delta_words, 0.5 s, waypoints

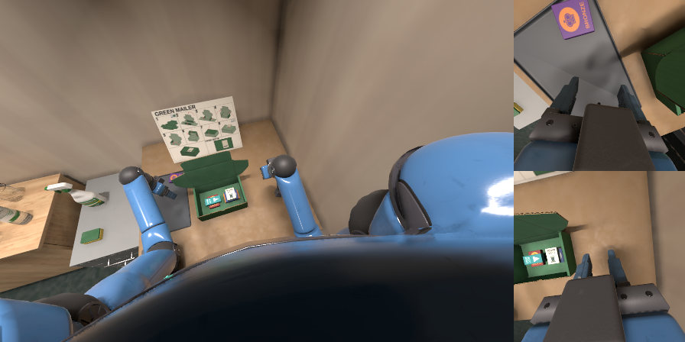R 53 656 368, -14 90 42, 95 0 31, 32. L -437 778 318, 10 99 11, 92 -5 -39, 74. Base. Camera 869, 0 87 49, 100 0 0

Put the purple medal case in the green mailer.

R right 1 tipaway 0 L left 13 down 13 away 118 tipnear 3 ccw 24 tipleft 3
